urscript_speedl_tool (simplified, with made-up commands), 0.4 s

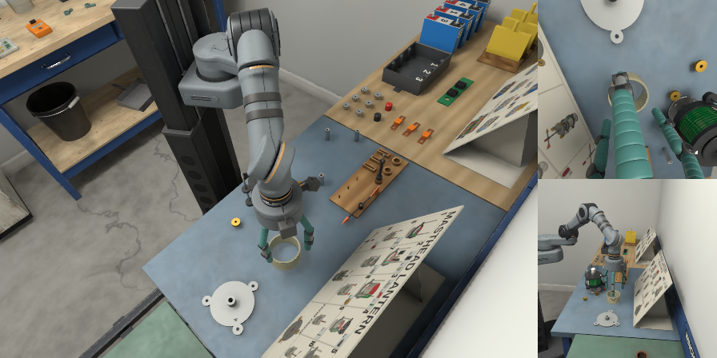R -51 755 398, 0 100 -1, -97 0 24, 92. Base. Camera 1667, -9 78 61, 99 12 0

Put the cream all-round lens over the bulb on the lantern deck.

speedl(in_tool([0.003, 0.013, 0.054, -0.01, -0.02, 0.00]), a=5)
rq_move(71)
set_base([0.000, 0.000, 0.000])
